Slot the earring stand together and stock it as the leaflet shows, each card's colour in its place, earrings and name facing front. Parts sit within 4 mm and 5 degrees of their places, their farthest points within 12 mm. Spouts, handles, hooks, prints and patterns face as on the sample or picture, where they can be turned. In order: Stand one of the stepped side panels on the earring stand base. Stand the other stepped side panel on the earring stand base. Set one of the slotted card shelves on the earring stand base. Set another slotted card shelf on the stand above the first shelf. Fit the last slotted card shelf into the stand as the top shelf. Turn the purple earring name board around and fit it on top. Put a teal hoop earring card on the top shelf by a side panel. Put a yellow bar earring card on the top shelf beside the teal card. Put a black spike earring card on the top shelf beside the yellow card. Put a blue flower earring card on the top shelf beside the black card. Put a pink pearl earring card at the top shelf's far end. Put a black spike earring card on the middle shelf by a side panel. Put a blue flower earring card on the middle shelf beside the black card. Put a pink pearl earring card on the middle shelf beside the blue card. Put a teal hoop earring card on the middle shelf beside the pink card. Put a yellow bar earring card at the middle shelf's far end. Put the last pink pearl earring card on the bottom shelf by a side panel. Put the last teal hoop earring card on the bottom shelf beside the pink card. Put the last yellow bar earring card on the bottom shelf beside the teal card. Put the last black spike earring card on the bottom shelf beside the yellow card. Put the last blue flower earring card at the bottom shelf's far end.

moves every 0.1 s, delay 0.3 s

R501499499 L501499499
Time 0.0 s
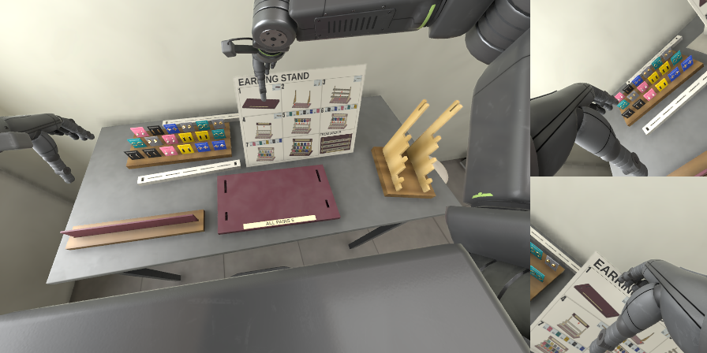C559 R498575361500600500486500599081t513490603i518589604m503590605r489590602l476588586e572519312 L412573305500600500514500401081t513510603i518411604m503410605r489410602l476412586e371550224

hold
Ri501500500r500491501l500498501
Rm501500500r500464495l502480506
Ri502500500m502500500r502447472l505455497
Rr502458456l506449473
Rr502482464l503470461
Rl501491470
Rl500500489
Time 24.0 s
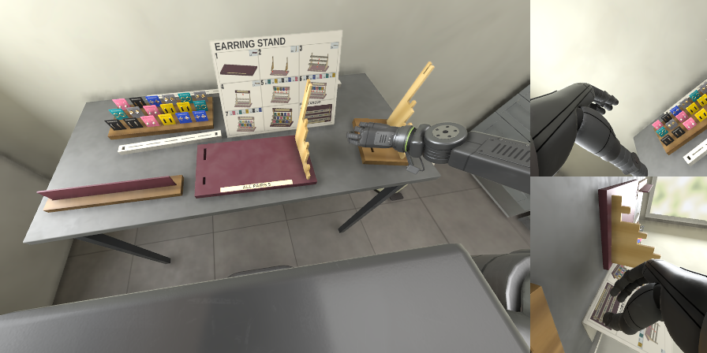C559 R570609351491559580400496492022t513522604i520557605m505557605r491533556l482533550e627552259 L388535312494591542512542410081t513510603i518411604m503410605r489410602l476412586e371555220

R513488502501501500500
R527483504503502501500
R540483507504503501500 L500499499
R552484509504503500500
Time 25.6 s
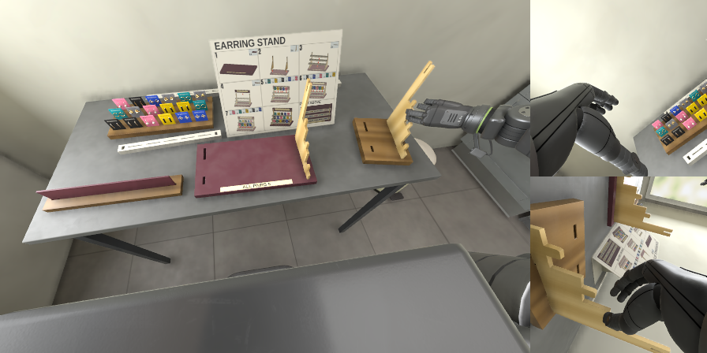C559 R609597359499550586400496502022t513522604i520557605m505557605r491533556l482533550e628553252 L388535312494591542512542410081t513510603i518411604m503410605r489410602l476412586e371555220

R500502503
R500505508
R499507513
R499507513
R499504510
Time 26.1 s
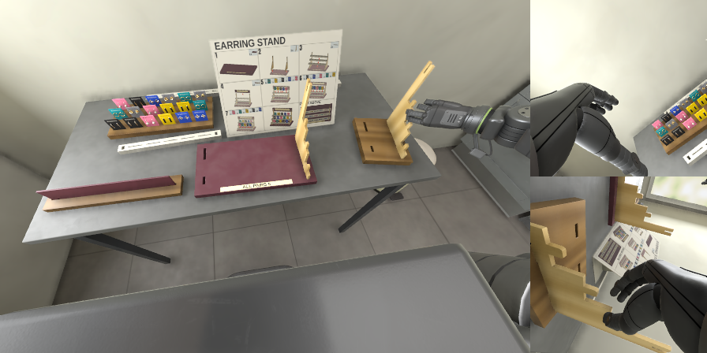C559 R610597360500550586400496502022t513522604i520557605m505557605r491533556l482533550e628553252 L388535312494591542512542410081t513510603i518411604m503410605r489410602l476412586e371555220

R500502504
hold
hold
hold
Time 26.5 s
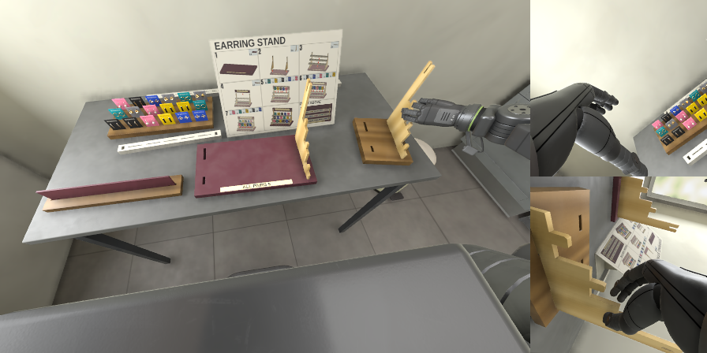C559 R609599364500550586400496502022t513522604i520557605m505557605r491533556l482533550e627553257 L388535312494591542512542410081t513510603i518411604m503410605r489410602l476412586e371555220

hold
Rt500502500i500498500m500498500
Rt500504500i500496500m500495500
Ri500496500
Rt500504500i500496500m500495500
Rt500503500i500496500m500495500
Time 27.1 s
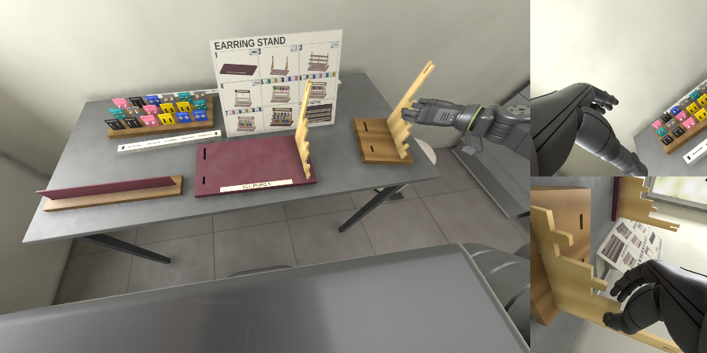C559 R610600364500550586400496502022t513522604i520556605m505556605r491533556l482533550e627554257 L388535312494591542512542410081t513510603i518411604m503410605r489410602l476412586e371555220

Rt500503500i500496500m500495500
Rt500503500i500495500m500495500
Rt500504500i500495500m500495500
Rt500504500i500495500m500495500
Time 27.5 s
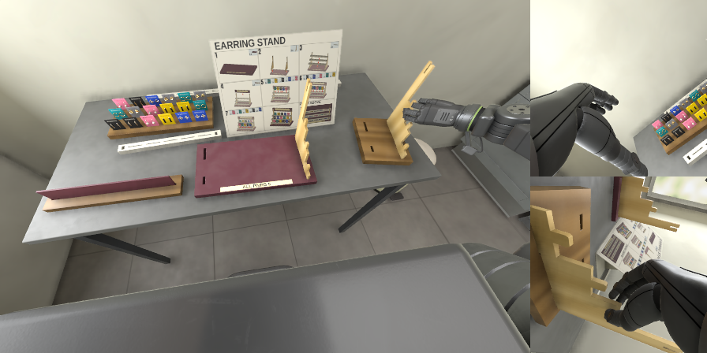C559 R609600364500550586400496502011t513527604i520551605m505550605r491533556l482533550e627554257 L388535312494591542512542410081t513510603i518411604m503410605r489410602l476412586e371555220

Rt500499500i500495500m500500499
Rt501516494i498493497m499493496r500500499l501500499
Rt504531484i496487493m498486491r500500497l501500498
Rt507541473i495481488m498481487
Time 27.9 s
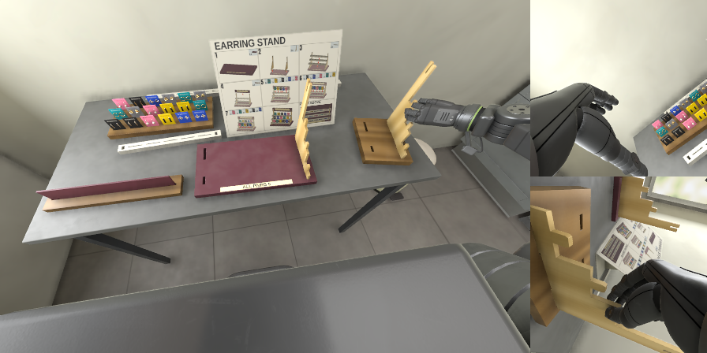C559 R609600364500550586400496502004t513529605i520546606m506545606r491533556l482533550e627554257 L388535312494591542512542410081t513510603i518411604m503410605r489410602l476412586e371555220

Rt507539474r500500497l501500498
Ri498480489m497480488l501500498
Rm498480487r500500498
Rr500500498l500500498
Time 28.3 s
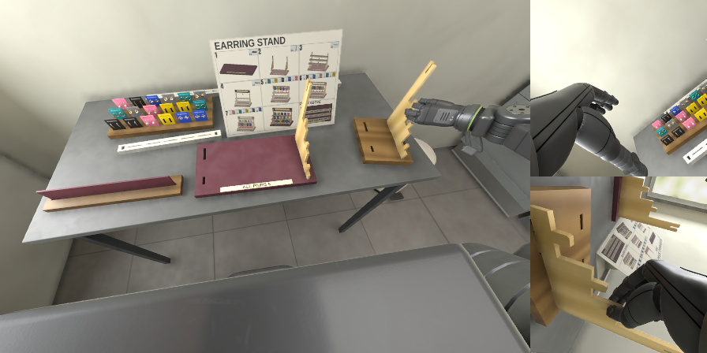C559 R609600364500550586400496502000t512532604i517544605m506544604r491533554l482533548e627554257 L388535312494591542512542410081t513510603i518411604m503410605r489410602l476412586e371555220

hold
Rr500500498l500500498
hold
hold
R500498499t506538475r500501498l500501499
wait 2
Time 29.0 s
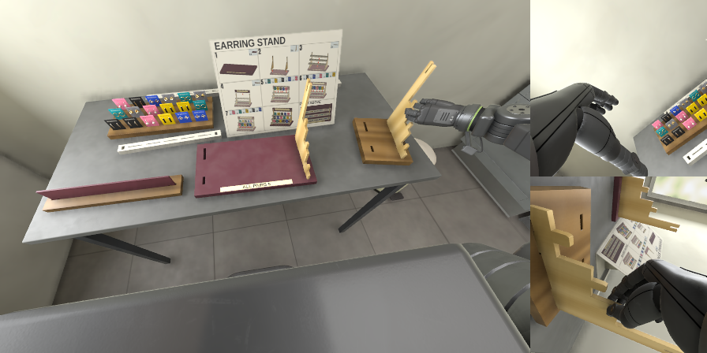C559 R609600364500550586400496502000t513532604i519544605m505544605r492533550l482533545e627554257 L388535312494591542512542410081t513510603i518411604m503410605r489410602l476412586e371555220

hold
R500492499
R499484499
R497475498
R494468497
R486459494501499500500
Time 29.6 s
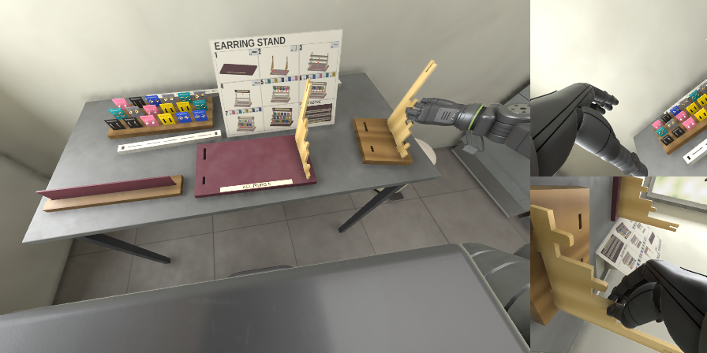C559 R610598364500550586400496502000t513532604i519544605m505544605r492534548l482534544e627554257 L388535312494591542512542410081t513510603i518411604m503410605r489410602l476412586e371555220

R477451491
R466447488500498500500
R459445486
R454447485500498500500
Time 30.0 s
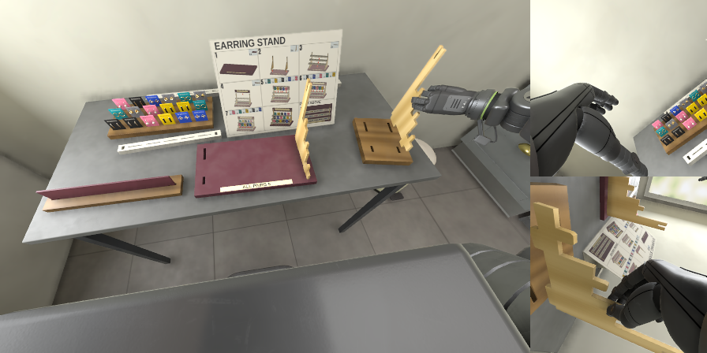C559 R607588363499550586400496502000t513532604i519544605m505544605r492534548l482534544e627555254 L388535312494591542512542410081t513510603i518411604m503410605r489410602l476412586e371555220

R451449485
R448452485501498500500
R446455484
R444457484501498500500
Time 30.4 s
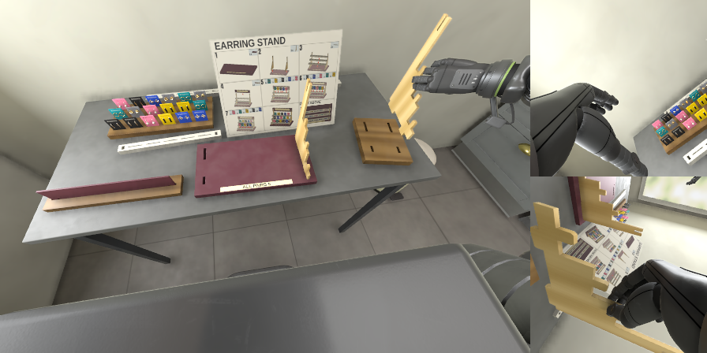C559 R593570359498550586400497500000t513532604i519544605m505544605r492534548l482534544e628555251 L388535312494591542512542410081t513510603i518411604m503410605r489410602l476412586e371555220

R442459484500498500500
R441462485500497501500
R439465485
R438467485500497501500
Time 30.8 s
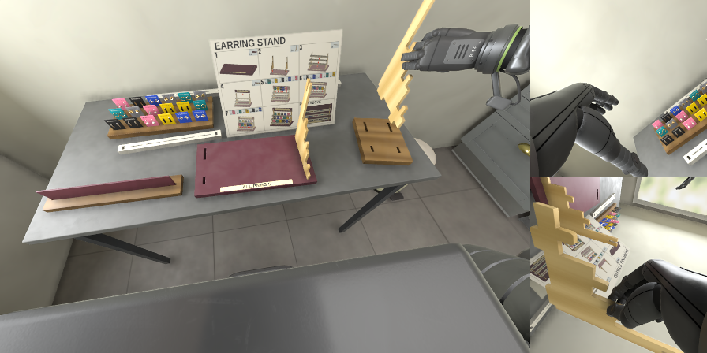C559 R576556355497550587400497498000t513532604i519544605m505544605r492534548l482534544e628552252 L388535312494591542512542410081t513510603i518411604m503410605r489410602l476412586e371555220

R436470485
R435473486501498500500e487467535
R434477486501498500500e483463537
R433480486501497500500
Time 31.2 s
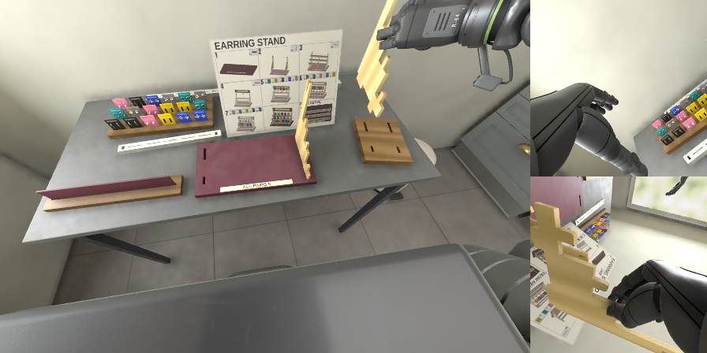C559 R556544350495550586400497496000t513532604i519544605m505544605r492534548l482534544e627546260 L388535312494591542512542410081t513510603i518411604m503410605r489410602l476412586e371555220

R432485486
R431490486500497501500
R430494487
R430499487500497501500t505537475r500501499l500501499e457465542
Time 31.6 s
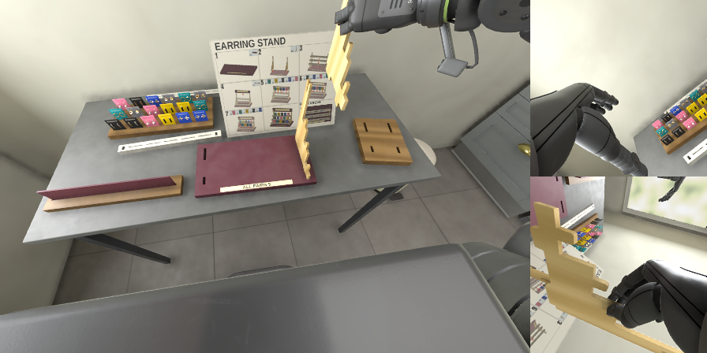C559 R534537346493550586400498494000t513532604i519544605m505544605r492534548l482534544e622535273 L388536312494591542512542410081t513510603i518411604m503410605r489410602l476412586e371555220

R430505487e452468541
R431511488500497501500e448474541
R432516489e444482541
R434522489500497501500t505537476r500501500l500501500e442490540
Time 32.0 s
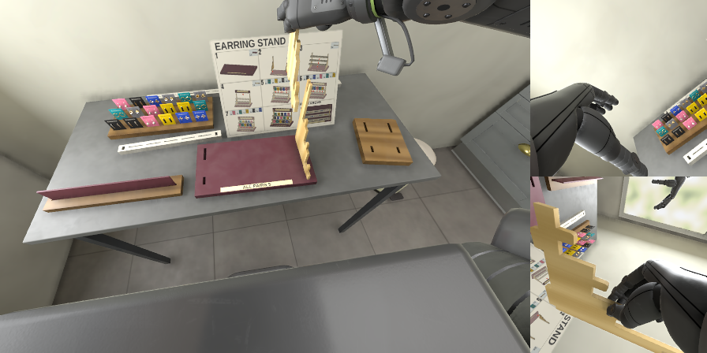C559 R510535342491550586400497491000t513532603i519544605m505544605r492535547l482534543e610523287 L388536312494591542512542410081t513510603i518411604m503410605r489410602l476412586e371555220

R436528490e440498539
R440534490500497501500
R443539491
R448545491500498501500
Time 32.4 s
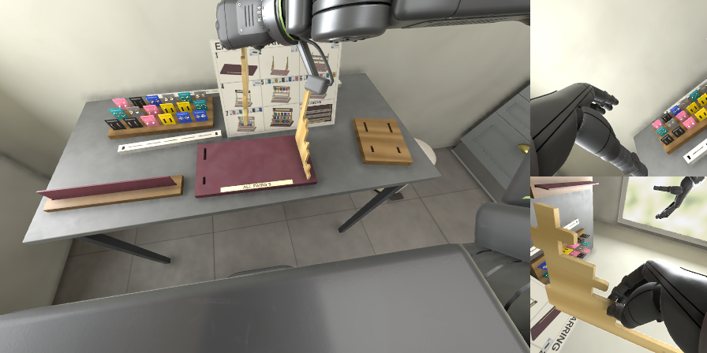C559 R488541339489550586401497489000t512532603i519544605m505544605r492535547l482535543e593515300 L388536312494591542512542410081t513510603i518411604m503410605r489410602l476412586e371555220

R452550492
R458556493500498501500e451536523
R464560494
R472563495
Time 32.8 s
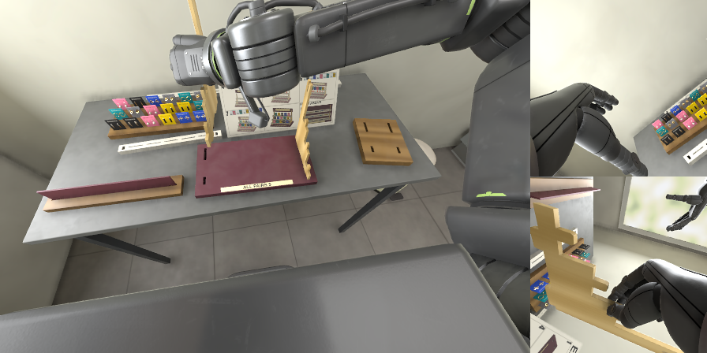C559 R469554336487550585401497486000t512532603i519544605m505544605r492536547l481536543e573519312 L388536312494591542512542410081t513510603i518411604m503410605r489410602l476412586e371555220

R479563496500499500500
R486558497e479544508
R492551498e487537505
R497540498e490530502
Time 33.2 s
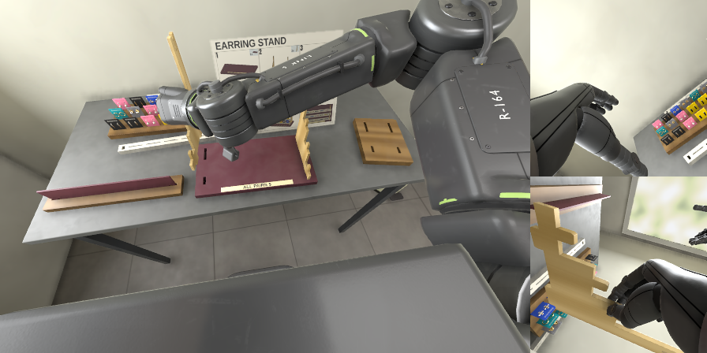C559 R456573335485550585401496485000t512532603i519544605m505544605r492536547l481536543e558531319 L389536312494591542512542410081t513510603i518411604m503410605r489410602l476412586e372555220

R499529498e494523501
R501517499e499513501
R501508499
hold
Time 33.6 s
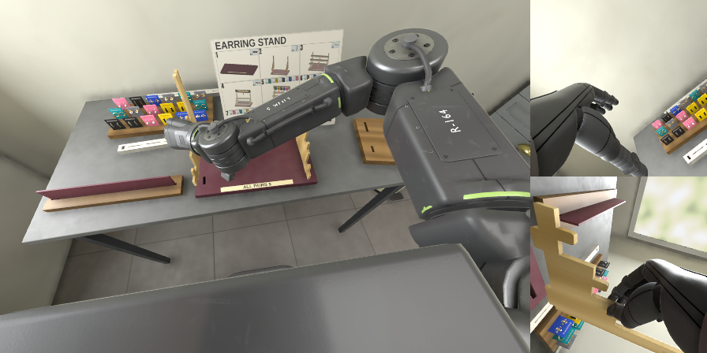C559 R453589334485550585401496484000t512532603i519544605m505544605r492536547l481536543e552544321 L389535312494591542512542410081t513510603i518411604m503410605r489410602l476412586e371554220

hold
hold
hold
hold
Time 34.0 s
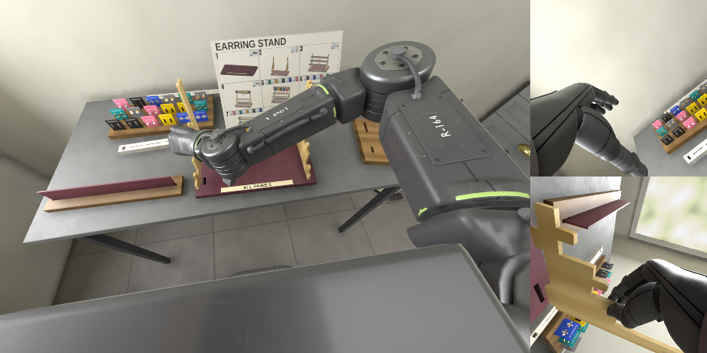C559 R453593334485550585401496484000t512532603i519544605m505544605r492536547l481536543e551548321 L389536312494591542512542410081t513510603i518411604m503410605r489410602l476412586e372555220

hold
R502499499
R503499499
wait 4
Rl502497503
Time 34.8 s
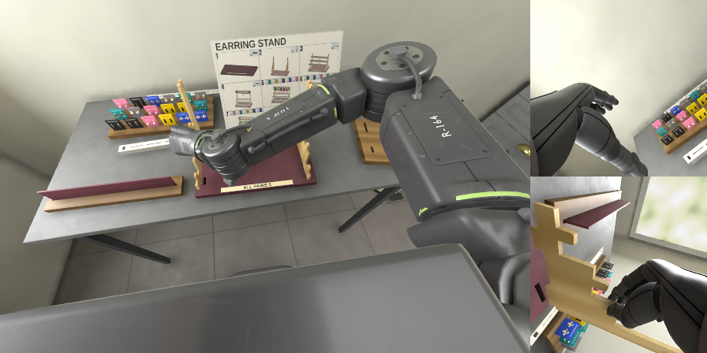C559 R454593334485550585401496484000t512532603i519544605m505544605r492536547l481536543e552548321 L389536312494591542512542410081t513510603i518411604m503410605r489410602l476412586e372555220

hold
hold
Rl501499501
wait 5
R501502500501498500500
R501505501501497500500
R501507502502496500500
R501508502502496500500
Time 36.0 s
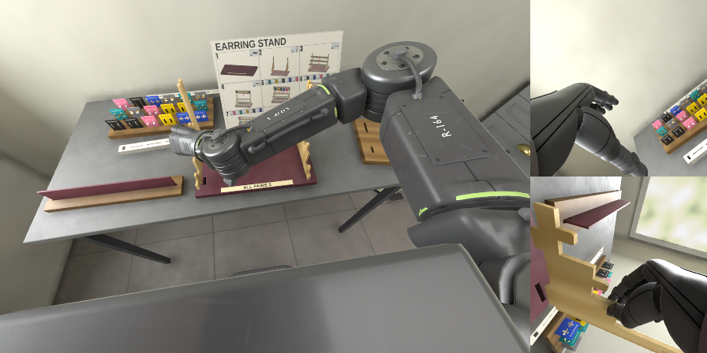C559 R454593334485550585401496484000t512532603i519544605m505544605r492536547l483532545e552548321 L389536312494591542512542410081t513510603i518411604m503410605r489410602l476412586e372555220

R501507501
R501506501501498500500
R501506500
R501506499
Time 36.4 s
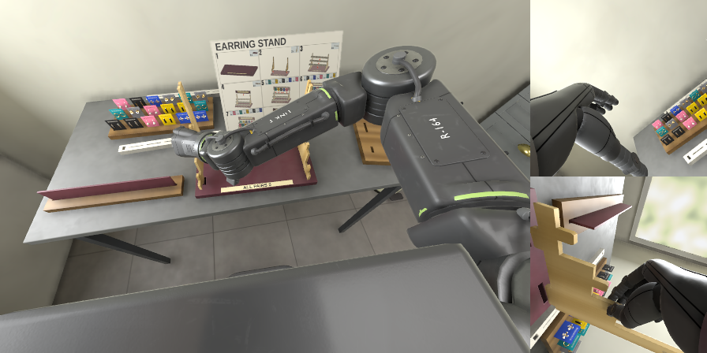C559 R453596335481549585402497480000t512532603i519544605m505544605r492536547l483532545e553550321 L389536312494591542512542410081t513510603i518411604m503410605r489410602l476412586e372555220

R501506499
R501505499
hold
R501502499
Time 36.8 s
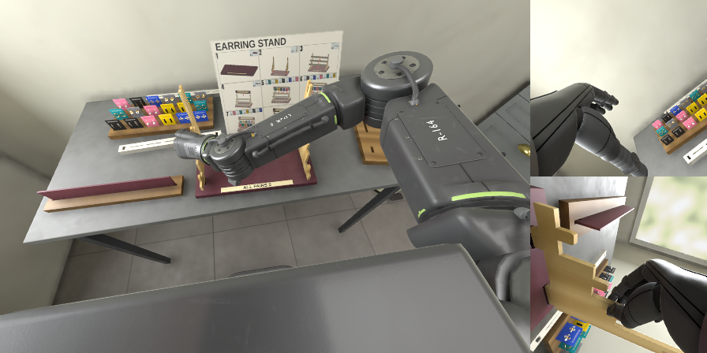C559 R453598335480548585402497479000t512532603i519544605m505544605r492536547l483532545e553551321 L389536312494591542512542410081t513510603i518411604m503410605r489410602l476412586e372555220

hold
hold
hold
R502502499
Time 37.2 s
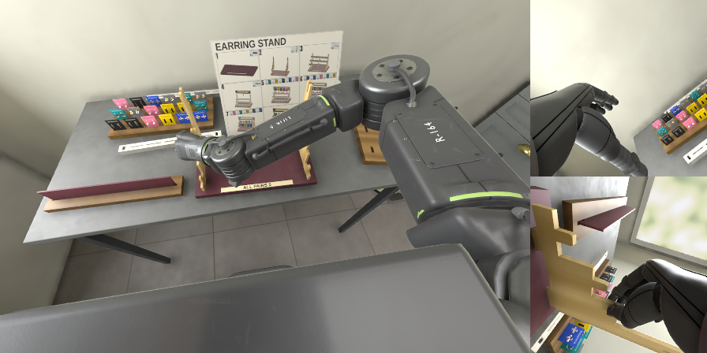C559 R453599335480548585402497479000t512532603i519544605m505544605r492536547l483532545e553553321 L389536312494591542512542410081t513510603i518411604m503410605r489410602l476412586e372555220

R502505499
R502508499
R502510498
R502510498
R502510498
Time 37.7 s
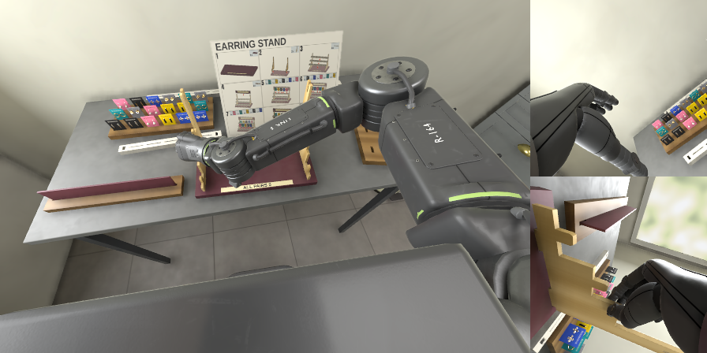C559 R453600335480548585402497479000t512532603i519544605m505544605r492536547l483532545e553553321 L389536312494591542512542410081t513510603i518411604m503410605r489410602l476412586e372555220

R502510498
hold
hold
hold
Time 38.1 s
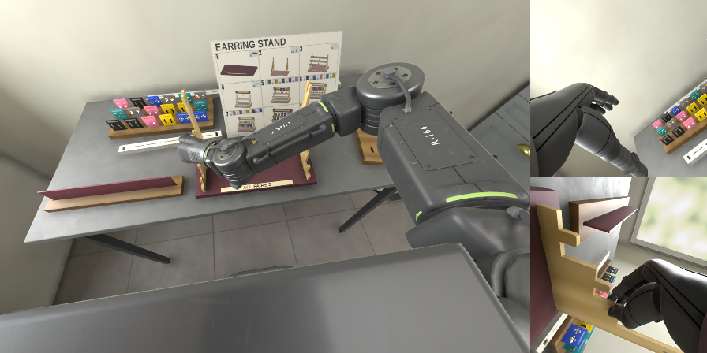C559 R453602336480548586402497479000t510532603i519544605m505544605r492536547l483532545e553556321 L389536312494591542512542410081t513510603i518411604m503410605r489410602l476412586e371555220

R502507499
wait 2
Li501500500r500507501l500501501
Lm501500500r500532497l501517506
Li502500500m502500500r501553476l505544499
Lr502545460l506552476
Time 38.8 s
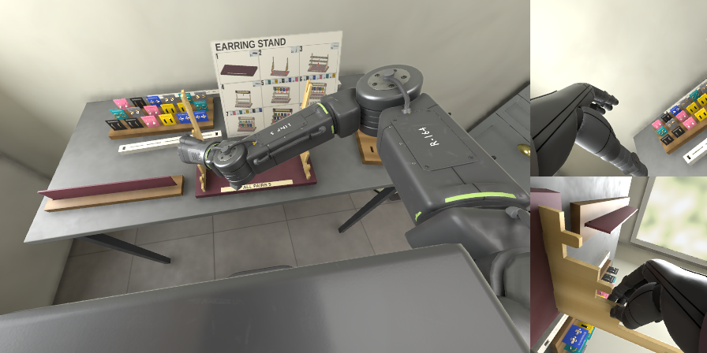C559 R453602336480547586402496479000t508532603i519545605m505545605r492536547l483532545e553556321 L388536312494591542512542410081t513510603i518411604m503410605r489410602l476412586e371555221

Lr501521460l504533460
Lr501503477l501509469
Lr500500492l500500487
Lr500500497l501500498
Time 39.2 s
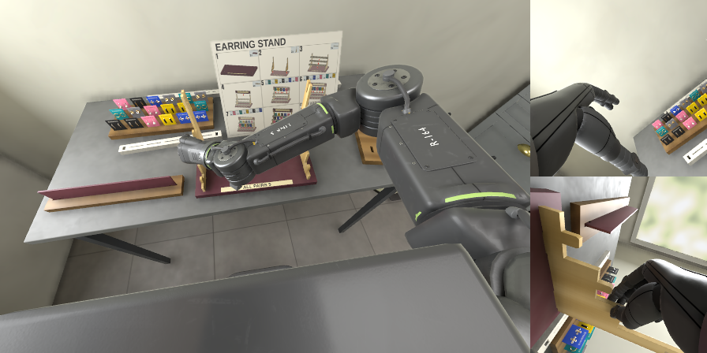C559 R453602336480547586402496479000t508532603i519545605m505545605r492536547l483532545e553556321 L389536312494591542512542410081t513510603i520411604m505410605r491463579l481457583e371555221

R502506499t505521491i498489495m499489494l499500500 Lt500495501i500508501m500506500l500500497
R502505499t500499500i500499500m500499500l500500501 Lt500489501i500514501m500511500
Ri500501500m501501500l501500500 Lt500489501i500513500m500512500l500500498
R501501500t502499500i501501500m503501500l501500500 Lt500488500i500511500m500512500
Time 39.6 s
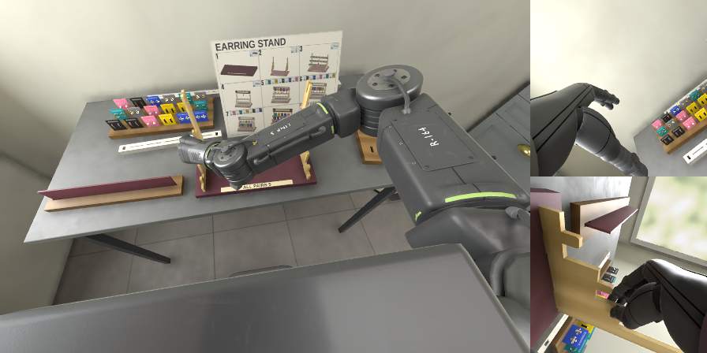C559 R453602336480547586402496479000t508532603i519545605m505545605r492536547l483532545e553556321 L389536312494591542512542410081t513511603i520411604m505410605r491467557l482467553e371555221

R501497500t502500500i500502500m501502500 Lt500489500i500505500m500511500
R501496499t501499500i500503500m500503500e498492501 Lt500495500i500504500m500505500
R501496499t503492500i500509499m500509499r500500501l500500501e499493501 L503502501i500501500m500501500
Rt504492501i501508500m500509500r500498505l500500503 L506506505499500499500t500491500i500505500m500504500r500500499l500500499
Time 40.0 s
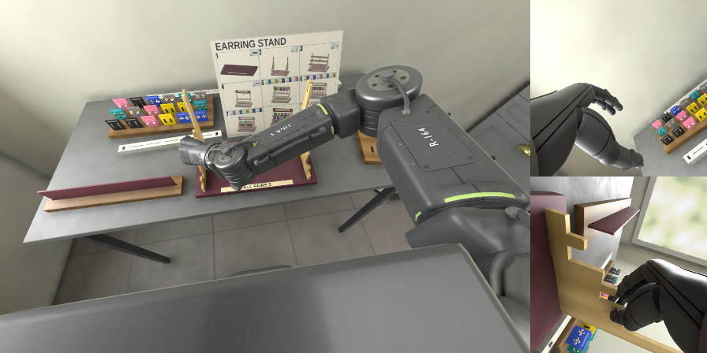C559 R454604335480548585402497479005t506529603i518547605m504546605r492536547l483532546e554557321 L389536312494591542512542410060t513498605i520427605m505424605r491467556l482467550e372555220

Rt504495501i501506500l500500502 L509518511499500498500t500499500i500501500m500502500r500499500l501500500
Rr500499502 L513532516500500497500t500494500i500504500m500504500
R501497497m501501500r500500502l500500501 L515547519500500497500t500502500i500499500m500499500r500500501
R502493492t501500500 L516556520501501497500m500499500
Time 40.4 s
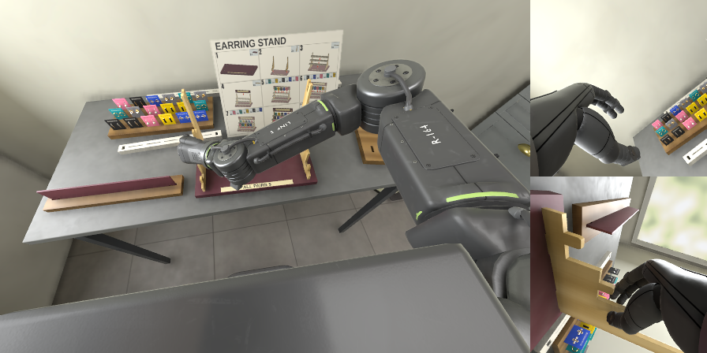C559 R454602335480548585402497479018t510524604i519554605m505554605r492535549l483532547e553554321 L389536312494591542512542410047t513491605i520431605m505430605r491467555l482467550e371555220

R503488487 L516562520500501497500
R504486484r500500502l500501501 L516564520500501497500
R504482485499500500500 L516564521500501497500
R504477488499501500500 L517564521499501498500
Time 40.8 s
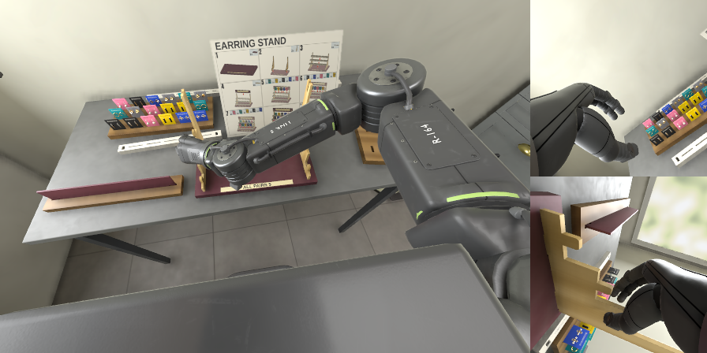C559 R454602334480549585402497479022t512522604i519556605m505557605r492534553l482532549e553554321 L393550318497591541514541410044t513489605i520432605m505432605r491466556l483467550e372557220

R504467493499502501500r499500501l500500501 L518564523497501498500
R505455496498504502500e503467499 L518563525496501498500
R509444499496506503500r500500501 L519561528494500499500e497443549
R515437500495508504500 L521558531492500499500
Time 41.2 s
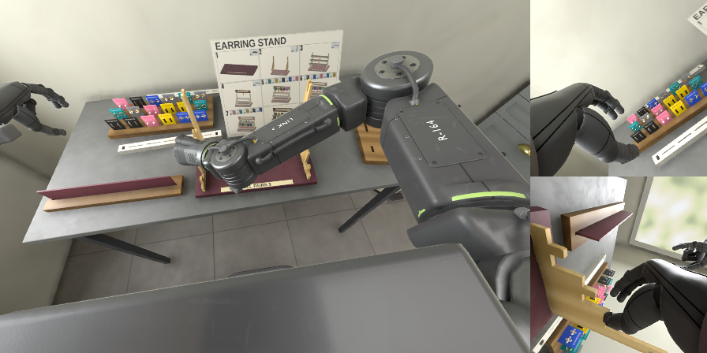C559 R455597330480549585402497479022t513522604i519556605m506557605r492534554l482533549e553551321 L397568325500591541514541410046t513490605i520432605m505431605r492466556l483467550e372559220

R522434501493510505500 L525556535489500500500
R530436502492512506500 L529553539487499500500
R538440503490514507500 L531548543485498500500
R546447503488515508500e542471484 L532543546484497500500
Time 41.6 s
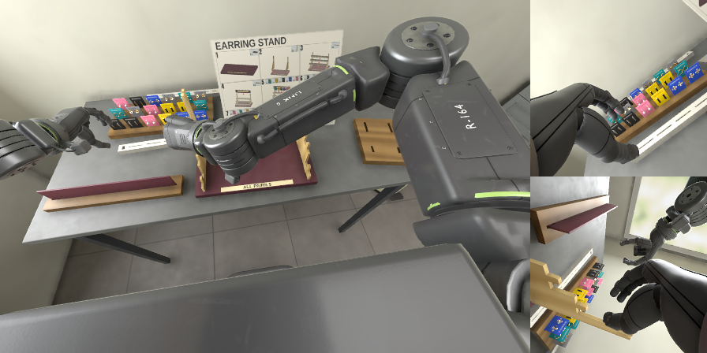C559 R457580329484552584401494485022t513522604i519556605m506557605r492534556l482532550e556539320 L404591335502594535515534407046t513490605i520432605m505431605r492466556l483467550e371543233

R552455504487516509500 L531537544483497501500e551483585
R557463504486517510500 L529530540484497501500e553489574
R560470505485517510500 L524523532487497501500e548493558
R562477504485517510500 L517518522491497501500e537499541
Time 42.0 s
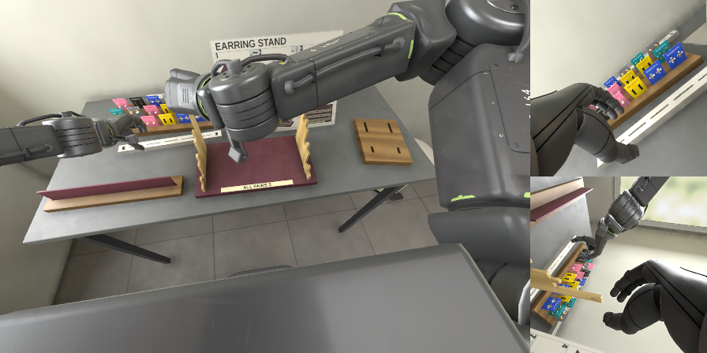C559 R468560330492560580401485501022t513522604i519556605m506557605r492534556l482532550e567528316 L412608347501598519517518403046t513490605i520432605m505431605r492466556l483467550e380531261

R564483504485517510500 L510513513495498500500e525501526
R565488504484517510500 L505507506
R566492503484516510500
R568495503484516510500
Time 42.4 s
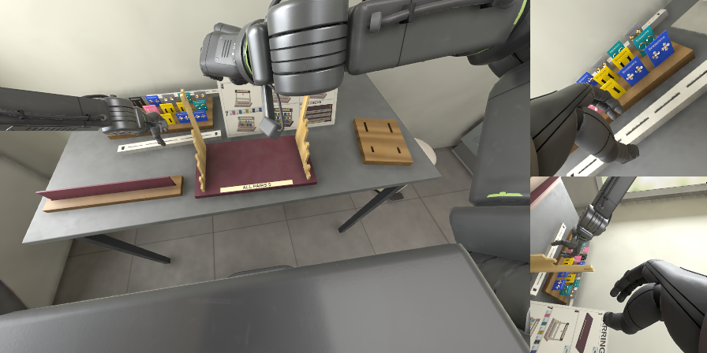C559 R487550331498571570405476522022t513522604i519556605m506557605r492534556l482532550e584524309 L419618358500600502520502402046t513490605i520432605m505431605r492466556l483467550e395528281

R570497502484517509500
R571499501484517509500 L500499499500500501500
R571501500484517509500
R571502498485517509500
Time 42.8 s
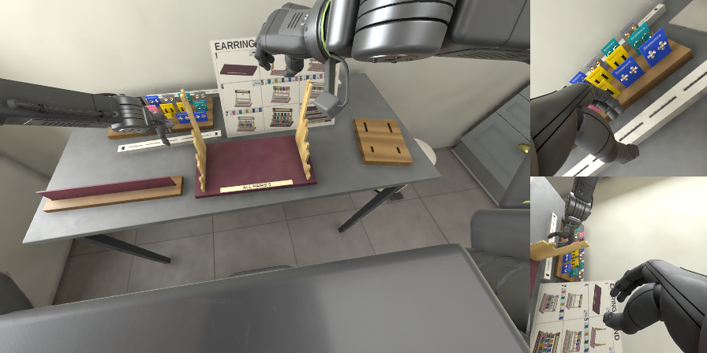C559 R509547332501583556414471543022t513522604i519556605m506557605r492534556l482532550e603528297 L421620360500600500521500402046t513490605i520432605m505431605r492466556l483467550e398528285

R572503497485518508500
R572504496486519507500
R572504494485519506500
R571504493486520505500
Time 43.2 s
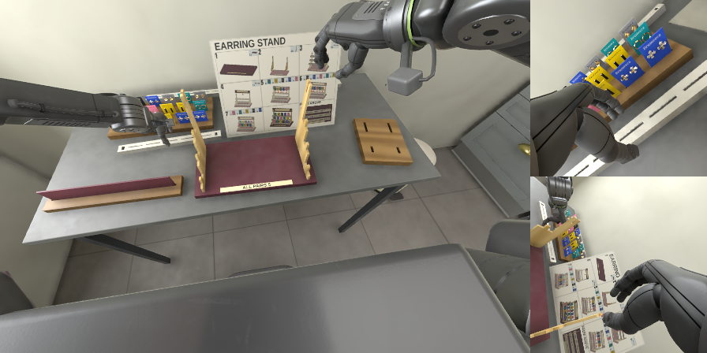C559 R529547332500590543426472561022t513522604i519556605m506557605r492534556l482532550e618536281 L420620360500600500521500402046t513490605i520432605m505431605r492466556l483467550e398528285

R570503491486520504500
R568503489487521503500
R561502489488520503500
R549502490490517502500e503500473 Le501501501
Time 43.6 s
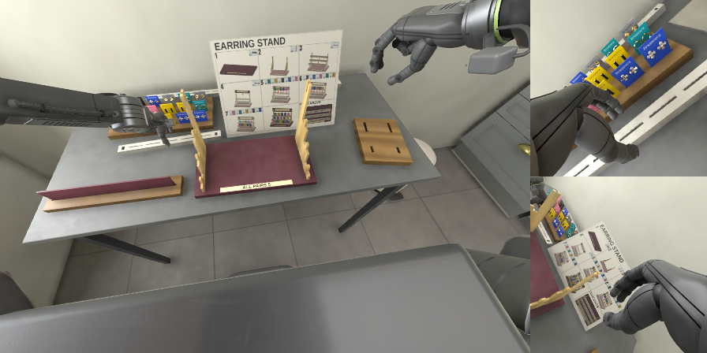C559 R552548330499596528442477578022t513522604i519556605m506557605r492534556l482532550e625543264 L420620360500600500521500402046t513490605i520432605m505431605r492466556l483467550e398528285

R539501492492514500500e501491475
R533501492492513499500e500485478
R529500492493513499500e499483481
R525500492493513500500e499483481
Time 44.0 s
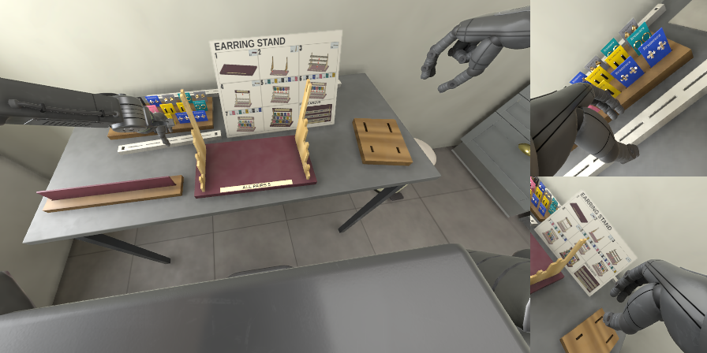C559 R575549326499599513464488593022t513522604i519556605m506557605r492534556l482532550e628547252 L420620360499600500521500402046t513490605i520432605m505431605r492466556l483467550e398528285

R518500494494511500500e499485487
R512501496496508501500 L500500499
R506501498
R502501499499502500500
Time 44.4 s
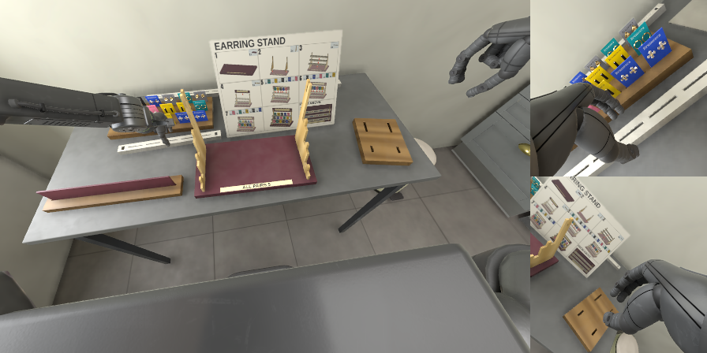C559 R585549324500600504478496598022t513522604i519556605m506557605r492534556l482532550e628542244 L420620360499600500521500402046t513490605i520432605m505431605r492466556l483467550e398528285

hold
hold
hold
hold
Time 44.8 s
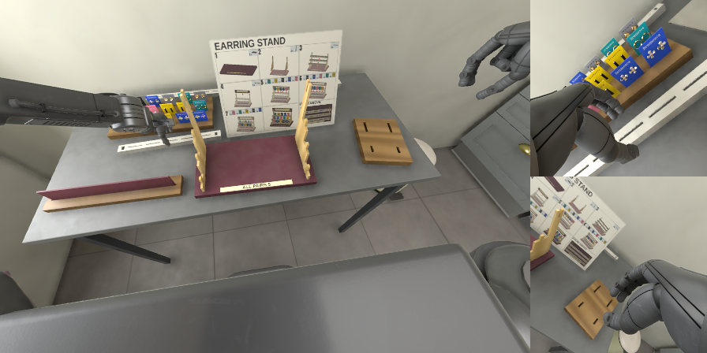C559 R588550323499600501485499599022t513522604i519556605m506557605r492534556l482532550e627539242 L420620360499600500521500402046t513490605i520432605m505431605r492466556l483467550e398528285

L499499499
R498500498 L498499499
hold
L498500499
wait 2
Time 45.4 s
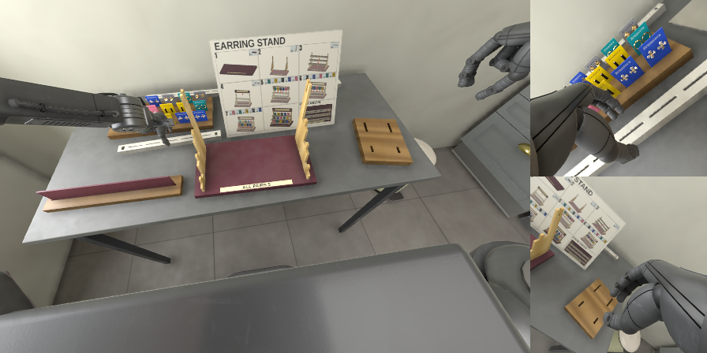C559 R588550323500600500485500599022t513522604i519556605m506557605r492534556l482532550e627539242 L420620360499600500521500402046t513490605i520432605m505431605r492466556l483467550e398528285

hold
L499505499e505500504
L499508498500500499500e507499506
L500507499
hold
